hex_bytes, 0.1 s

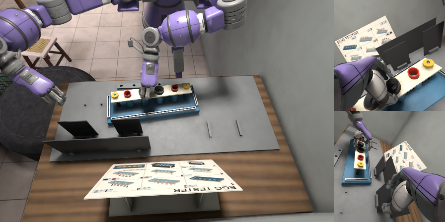R -399 563 373, 0 100 0, 88 0 -48, 38, tips 15 20 124, 24 73 126, 6 74 125, -10 40 66. L -90 652 472, -17 99 -1, -6 0 100, 47, tips 14 -15 125, 24 -77 125, 7 -78 126, -10 -41 61. Base. Camera 797, 1 87 49, 100 -1 0

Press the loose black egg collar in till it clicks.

8008008008008008009908008008008008008008008008008008008008008008008067F380180C800800800800800800800800800800800800800800800
